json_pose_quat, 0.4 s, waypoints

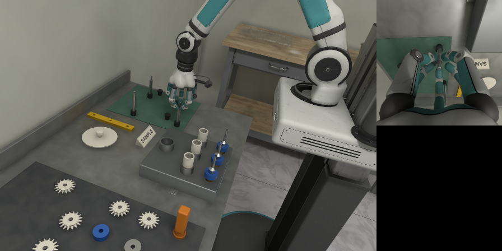R 497 -56 105, 0 0 -100, 85 52 -1, 26, tips 0 -21 146, 19 -6 146, 12 17 147, -12 17 147, -19 -7 146. Base. Camera 274 879 638, 15 -82 -54, -95 -27 15
{"arm": {"position": [0.497, -0.056, 0.105], "rotation": [0.000, -0.489, -0.872, 0.003], "gripper": 0.026, "thumb": [0.000, -0.021, 0.146], "index": [0.019, -0.006, 0.146], "middle": [0.012, 0.017, 0.147], "ring": [-0.012, 0.017, 0.147], "little": [-0.019, -0.007, 0.146]}, "base": [0.000, 0.000, 0.000]}

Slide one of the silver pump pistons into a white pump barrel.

{"arm": {"position": [0.497, -0.057, 0.090], "rotation": [-0.001, -0.489, -0.872, 0.002], "gripper": 0.024, "thumb": [0.000, -0.020, 0.146], "index": [0.018, -0.006, 0.147], "middle": [0.011, 0.015, 0.147], "ring": [-0.011, 0.016, 0.147], "little": [-0.019, -0.006, 0.146]}, "base": [-0.001, -0.001, 0.000]}
